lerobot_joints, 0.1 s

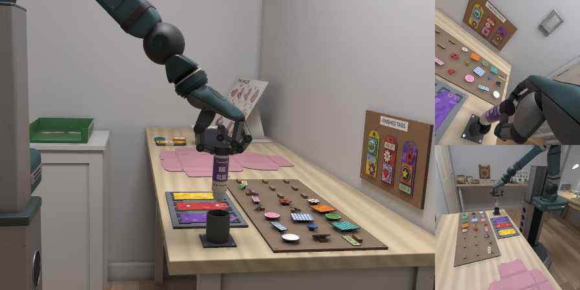R joints 104 7 127 10 0, -37 -464 161, 0 0 -100, -24 -97 0, 14, tips 17 27 107, 18 66 108, 6 45 63. Torso joints 595. Base. Camera -939 -294 343, 97 -17 -17, -17 -98 4
{"j1.pos": 103.6, "j2.pos": 6.6, "j3.pos": 126.6, "j4.pos": 9.8, "j5.pos": 0.1, "grip.pos": 14, "thumb_x.pos": 17.2, "thumb_y.pos": 26.8, "thumb_z.pos": 106.7, "index_x.pos": 17.9, "index_y.pos": 66.0, "index_z.pos": 107.7, "middle_x.pos": 6.4, "middle_y.pos": 44.8, "middle_z.pos": 62.9, "t1.pos": 595.1, "forward.pos": 0.0, "left.pos": 0.0, "turn_left.pos": 0.0}

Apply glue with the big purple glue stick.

{"j1.pos": 105.2, "j2.pos": 9.4, "j3.pos": 128.0, "j4.pos": 5.3, "j5.pos": -0.6, "grip.pos": 0, "thumb_x.pos": 17.6, "thumb_y.pos": 33.0, "thumb_z.pos": 104.5, "index_x.pos": 18.5, "index_y.pos": 58.0, "index_z.pos": 103.8, "middle_x.pos": 6.4, "middle_y.pos": 44.8, "middle_z.pos": 62.8, "t1.pos": 595.1, "forward.pos": -0.1, "left.pos": 0.0, "turn_left.pos": 0.0}
